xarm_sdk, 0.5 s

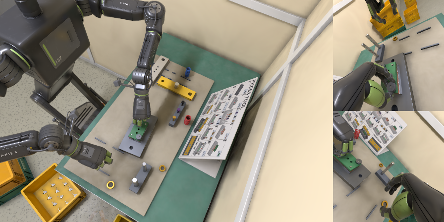R 441 -286 165, -1 0 -100, 97 25 -1, 37, tips 15 20 125, 24 73 126, 6 72 125, -10 40 66, -21 39 60. L 465 -42 85, 0 0 -100, -46 89 0, 13, tips 11 -32 123, 28 -61 125, 7 -61 125, -10 -43 56, -22 -42 51. Base. Camera 719 -380 972, -16 44 -88, 89 46 7
right.set_servo_cartesian([441.5, -286.0, 165.4, -179.6, 0.0, 104.8])
right.set_gripper_position(328)
right.move_thumb(14.7, 20.5, 124.5)
right.move_index(23.6, 72.8, 125.6)
right.move_middle(6.0, 72.4, 125.1)
right.move_ring(-10.0, 40.2, 66.2)
right.move_little(-20.9, 38.8, 59.8)
left.set_servo_cartesian([465.0, -42.2, 85.5, -179.7, 0.1, -152.9])
left.set_gripper_position(118)
left.move_thumb(10.8, -32.5, 123.1)
left.move_index(27.8, -61.1, 125.1)
left.move_middle(7.5, -60.5, 125.1)
left.move_ring(-9.9, -43.1, 55.9)
left.move_little(-21.7, -42.0, 51.0)
base.move(0.0, 0.0, 0.0)

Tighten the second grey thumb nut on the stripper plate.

right.set_servo_cartesian([441.3, -286.0, 165.6, -179.6, 0.1, 104.8])
right.move_thumb(14.9, 19.8, 124.6)
right.move_index(23.6, 73.6, 125.6)
right.move_middle(5.9, 72.7, 124.9)
right.move_ring(-10.0, 40.3, 65.9)
right.move_little(-20.7, 38.8, 59.8)
left.set_servo_cartesian([460.8, -42.4, 85.2, -180.1, -0.2, -160.0])
left.set_gripper_position(0)
left.move_thumb(23.9, -70.8, 103.4)
left.move_index(19.7, -37.6, 114.4)
left.move_middle(4.6, -40.5, 114.1)
left.move_ring(-10.1, -43.0, 55.8)
left.move_little(-21.3, -42.1, 50.9)
base.move(-0.1, 0.0, 0.0)
